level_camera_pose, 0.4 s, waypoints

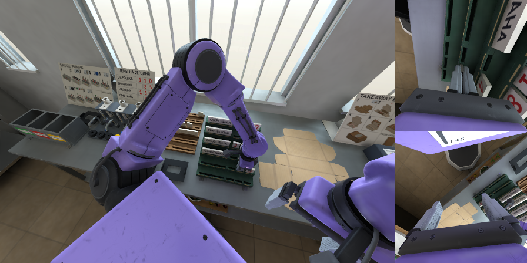R 197 314 24, 0 100 0, -73 0 68, 94. L 206 606 265, 0 100 0, 22 0 98, 7. Base. Head 43 51. Camera 695, 0 78 63, 100 0 0
R549578256500600500427500568094 L552652316500600500522500598007 B500500500 E500500

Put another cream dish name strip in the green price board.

L551651316500600500522500598022
